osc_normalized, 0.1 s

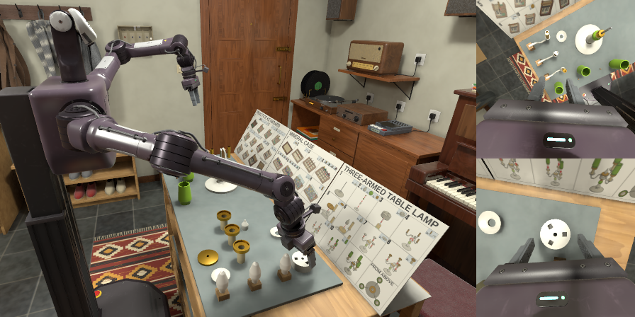R 641 -474 68, 34 8 -94, 23 -97 0, 88. L 527 361 371, 18 -11 -98, -53 -85 0, 42. Base. Camera 195 -1059 714, 34 85 -41, 93 -36 1

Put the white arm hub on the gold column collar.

[0.026, 0.001, -0.061, 0.000, 0.000, 0.000, -0.59, 0.000, 0.000, 0.000, 0.000, 0.000, 0.000, 0.23, 0.000, 0.000, 0.000]
